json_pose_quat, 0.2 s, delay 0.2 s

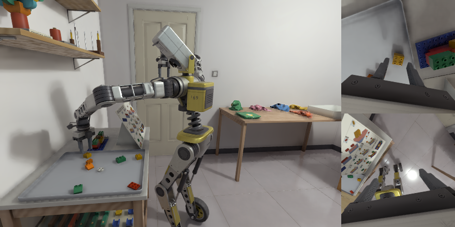R 345 -205 466, 0 0 -100, 0 -100 0, 110. L 436 461 57, 0 -1 -100, 17 -99 1, 48. Base. Camera -447 936 503, 52 -82 -25, -84 -54 1
{"right": {"position": [0.345, -0.205, 0.466], "rotation": [0.000, -1.000, 0.000, 0.000], "gripper": 0.110}, "left": {"position": [0.436, 0.461, 0.057], "rotation": [0.003, 0.996, 0.085, 0.000], "gripper": 0.048}, "base": [0.000, 0.000, 0.000]}

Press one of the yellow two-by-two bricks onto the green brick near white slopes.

{"left": {"position": [0.435, 0.460, 0.040], "rotation": [0.002, 0.996, 0.091, 0.000]}}
